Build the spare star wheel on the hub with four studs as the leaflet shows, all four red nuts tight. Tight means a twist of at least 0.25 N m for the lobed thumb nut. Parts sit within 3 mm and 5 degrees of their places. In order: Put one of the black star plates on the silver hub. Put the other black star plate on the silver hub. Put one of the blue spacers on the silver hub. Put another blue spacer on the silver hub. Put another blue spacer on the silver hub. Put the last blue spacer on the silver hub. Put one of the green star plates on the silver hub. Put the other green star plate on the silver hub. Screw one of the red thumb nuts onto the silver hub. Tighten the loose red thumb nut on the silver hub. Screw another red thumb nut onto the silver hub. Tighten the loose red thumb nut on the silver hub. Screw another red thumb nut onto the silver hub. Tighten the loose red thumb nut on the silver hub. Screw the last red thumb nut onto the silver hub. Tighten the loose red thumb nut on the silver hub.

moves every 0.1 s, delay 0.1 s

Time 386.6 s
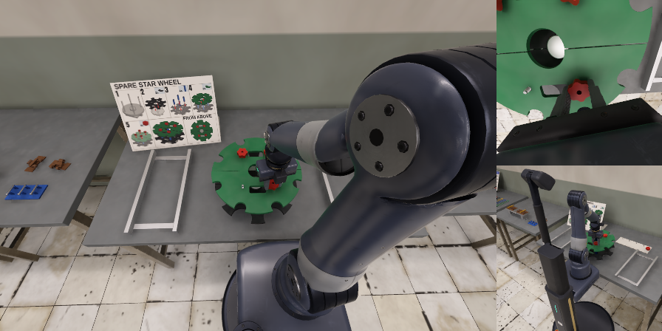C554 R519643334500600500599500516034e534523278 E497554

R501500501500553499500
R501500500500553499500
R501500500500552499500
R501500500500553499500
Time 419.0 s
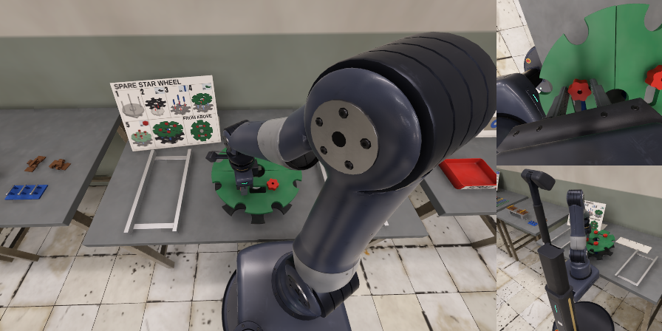C554 R494642333500600500464500593044e526524283 E497554

R501500500500446500500
R501500500500447500500
R501499500500448500500
R501499500500459500500
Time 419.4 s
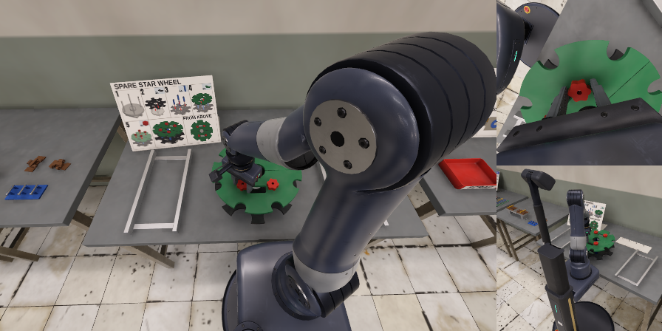C554 R494642333500600501408500539044e526524283 E497554

R501500500500480500500
R501500499500495500500
hold
R500499500500500500460
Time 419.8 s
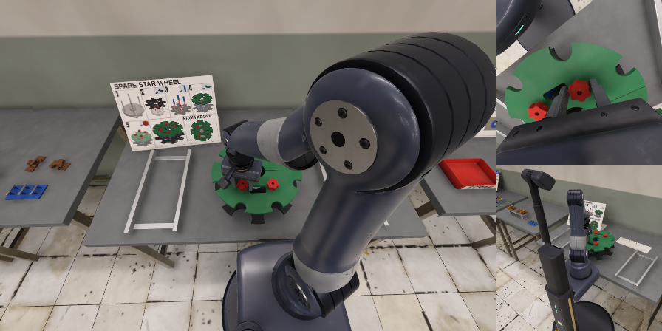C554 R494642333500600501402500522044e526524283 E497554

R500500500500500500460
R501500500500501500460
hold
R501500500500512501500
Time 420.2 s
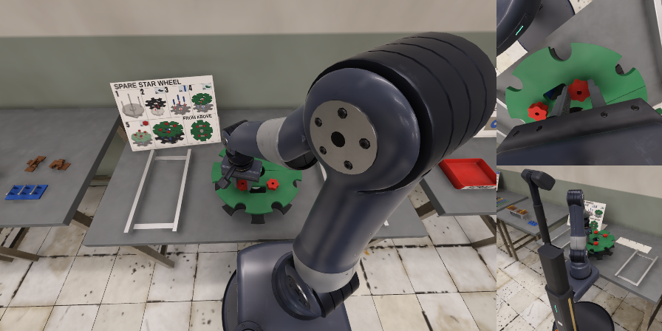C554 R494642333501600501403500522034e526524283 E497554

R501500500500533501500
R501500500500548500500
R501500500500552500500
R501500500500552500500
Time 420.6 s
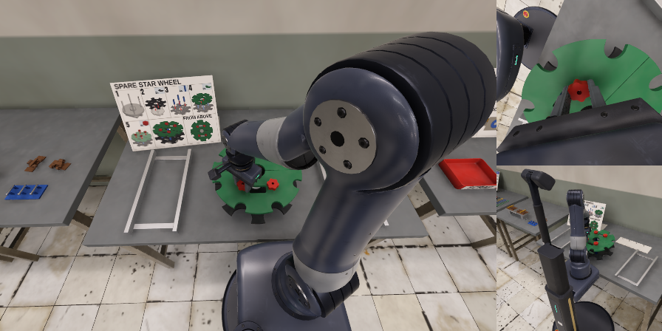C554 R494642333501600500427500569034e526524283 E497554

R501500500501553500500
R501500499501553500500
R501500499501552500500
R501500499501553500500
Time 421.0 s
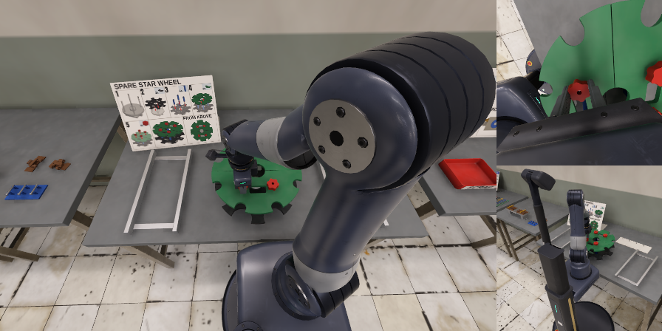C554 R494642333501600500499500600034e526524283 E497554

R501500499501553500500
R501500499501553500500
R501500499501553500500
R501500499501552500500
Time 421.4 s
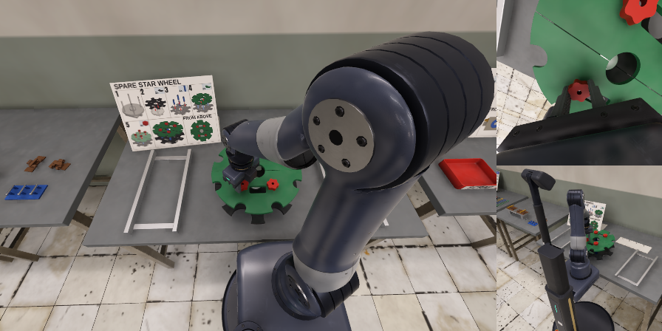C554 R494642333500600500571500570034e526524283 E497554

R501500499501553500500
R501500499501554499500
R501500499501553499500
R501500499501552499500
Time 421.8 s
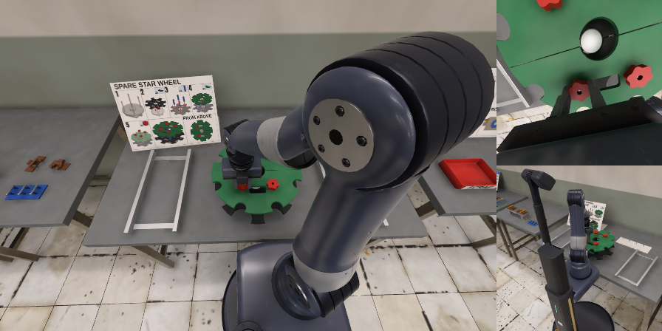C554 R494642333500600500600500497034e526524283 E497554

R501500499501553499500
R501500499500553499500
R501500499500553499500
R500500499500553499500
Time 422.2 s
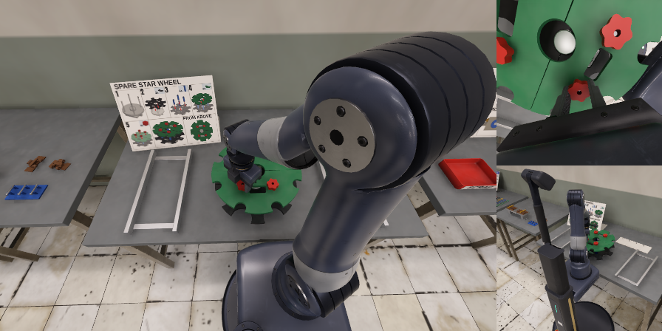C554 R494642334500600500567500426034e526524283 E497554

R500500499500552499500
R500500499500553499500
R500500499500553499500
R500500499500552500500
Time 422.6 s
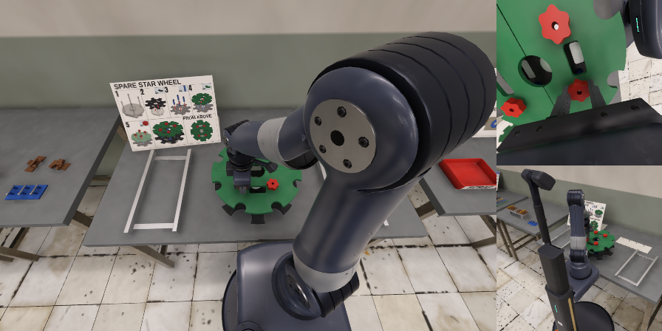C554 R494642333500600500493500400034e526524283 E497554

R500500499500552500500
R500500499500541500500
R500500499500519500500
hold
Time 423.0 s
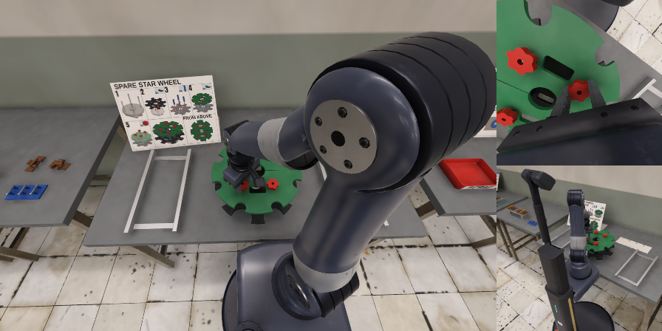C554 R494642333500600500433500425034e526524283 E497554

hold
R500500500500500500510
hold
hold
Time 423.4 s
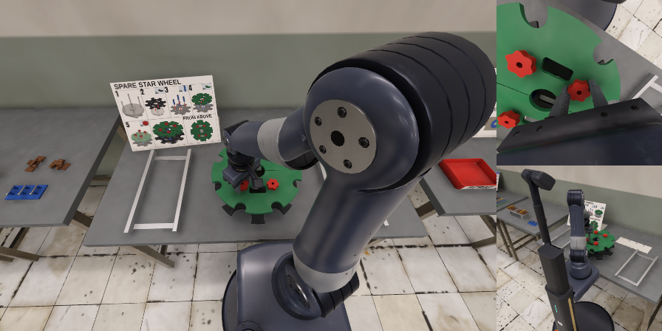C554 R494643333500600500432500427042e526524283 E497554

hold
R501500499500496500500
R501500499500477500500
R501499500500457500500
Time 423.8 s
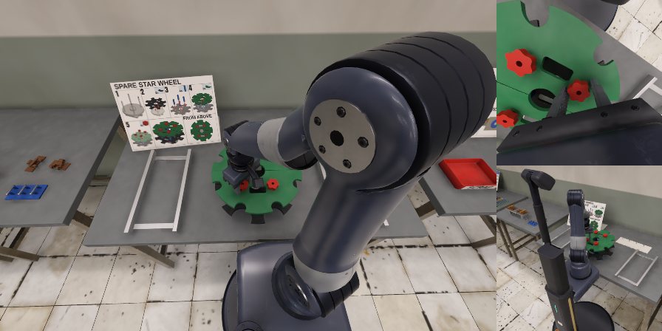C554 R494643333500600500438500422044e526524283 E497554

R501499500500450500500
R501500500500448500500
R501500500500447500500
R500500500500447500500
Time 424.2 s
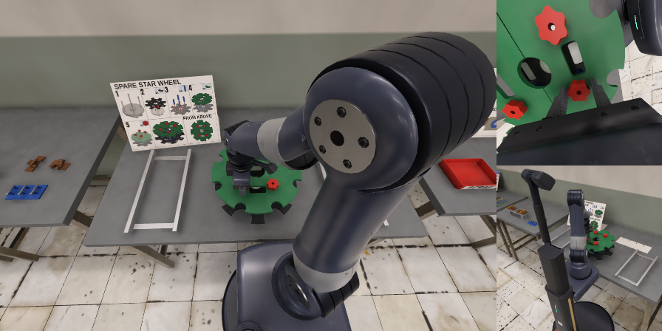C554 R494643333500600500520500402044e526524283 E497554

R500499500500448500500
R501499500500447500500
R501500499500448500500
R501500499500448500500
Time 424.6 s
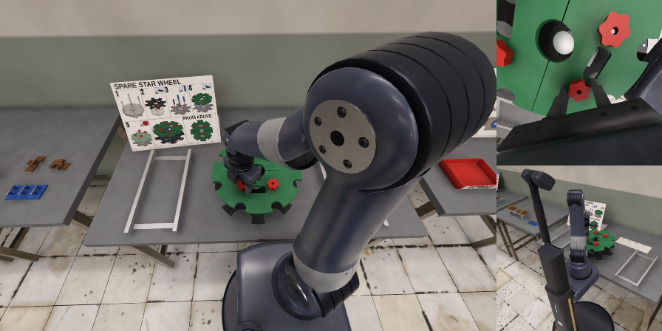C554 R494643333500600500584500446044e526524283 E497554

R501500500500447499500
R501500500500447499500
R500500500499447500500
R501499500499447500500
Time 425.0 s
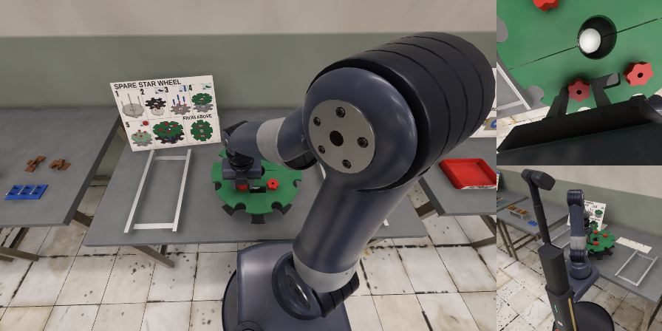C554 R494643333500600500597500523044e526524283 E497554

R501499500500447500500
R501499499500448500500
R501500499500447500500
R501500500500447500500
